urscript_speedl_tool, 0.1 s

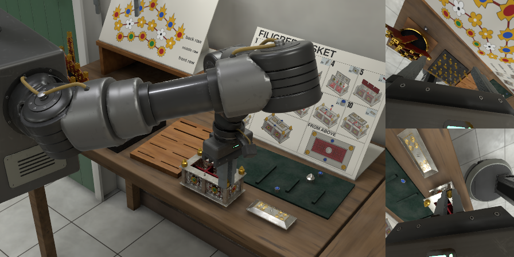R 81 712 932, 0 100 0, -76 0 -65, 12. L -221 500 1483, 0 100 0, 98 0 -20, 110. Base. Camera 788, 0 52 85, 100 -1 0

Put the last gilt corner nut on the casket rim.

speedl(in_tool([0.000, 0.000, 0.000, 0.00, 0.01, 2.22]), a=5) # right
rq_move(255) # right
speedl(in_tool([0.000, 0.000, 0.000, 0.00, 0.00, 0.00]), a=5) # left
rq_move(0) # left
set_base([0.000, 0.000, 0.00])
